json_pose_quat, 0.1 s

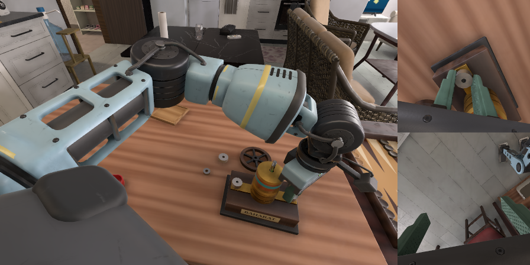R 14 -527 1052, 0 0 -100, 0 100 0, 110. L 517 33 877, 0 -1 -100, -95 31 0, 25. Base. Head 40 42. Camera 188 53 1289, 57 47 -67, 64 -77 0
{"right": {"position": [0.014, -0.527, 1.052], "rotation": [0.000, 0.000, -1.000, 0.001], "gripper": 0.110}, "left": {"position": [0.517, 0.033, 0.877], "rotation": [0.003, 0.587, -0.809, 0.003], "gripper": 0.025}, "base": [0.000, 0.000, 0.000], "head": [0.692, 0.734]}

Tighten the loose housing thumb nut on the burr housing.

{"left": {"position": [0.517, 0.034, 0.877], "rotation": [-0.001, 0.382, -0.924, 0.004], "gripper": 0.000}, "head": [0.690, 0.734]}
